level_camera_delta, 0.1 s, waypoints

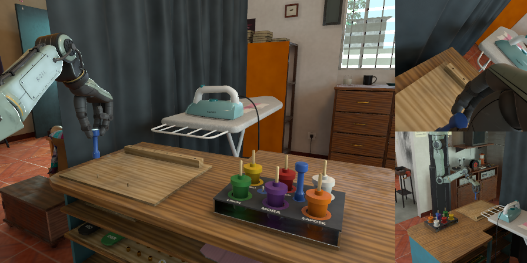R -315 187 804, 0 100 0, 34 0 94, 19, tips 20 36 149, 31 75 150, 8 74 150, -14 49 72. Base. Camera 349, 0 23 97, 100 1 0

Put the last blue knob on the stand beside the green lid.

R547474482499484500485t501519494i499492497m500491496r500501498 B499500500
